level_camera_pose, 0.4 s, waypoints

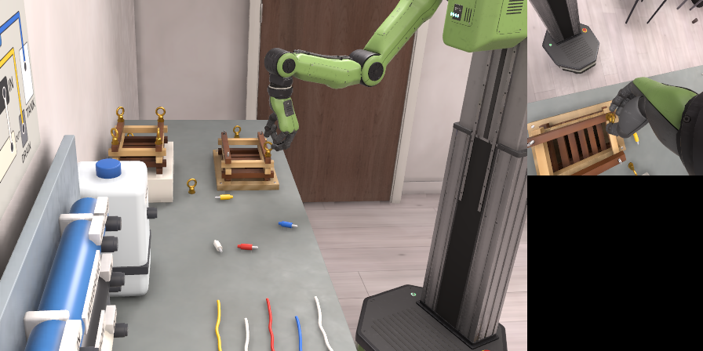R 53 646 1575, -44 83 35, 63 56 -54, 24, tips 15 27 124, 24 66 125, 6 66 125, -10 40 66. Base. Camera 784, 2 43 90, 100 -5 0
R513662644456583535563556446024t500500500i500500500m500500500r500500500 B500500500

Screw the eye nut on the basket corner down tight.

R512662642500581558503558419023t499500500i500500501
